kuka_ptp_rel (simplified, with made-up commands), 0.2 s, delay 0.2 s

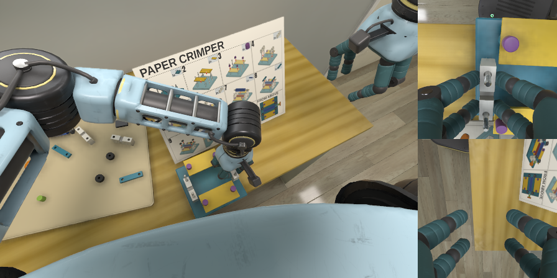R joints 101 91 -76 131 106 -109 28, 323 -343 305, 0 0 -100, 97 24 0, 40, tips 19 -28 131, 19 28 131, -19 28 131, -19 -28 132. L joints 86 -7 -108 98 -97 73 -148, 279 -114 71, -1 0 -100, -25 97 0, 10, tips 18 13 130, 19 -13 131, -19 -14 131, -19 12 131. Torso joints 763. Base. Head -13 63. Camera 114 -16 602, 44 -10 -89, -22 -98 0

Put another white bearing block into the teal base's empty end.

R: GRIP(39.6)
L: PTP_REL {A1 -0.14, A2 -0.07, A3 -0.19, A4 -0.17, A5 -0.11, A6 -0.17, A7 -0.03}
L: GRIP(0.0)
L: SET_thumb({thumb_x 0.0, thumb_y 8.3, thumb_z 3.2})
L: SET_index({index_x 0.0, index_y -14.4, index_z 6.4})
L: SET_middle({middle_x 0.0, middle_y -15.2, middle_z 6.4})
L: SET_ring({ring_x 0.0, ring_y 14.1, ring_z 6.0})
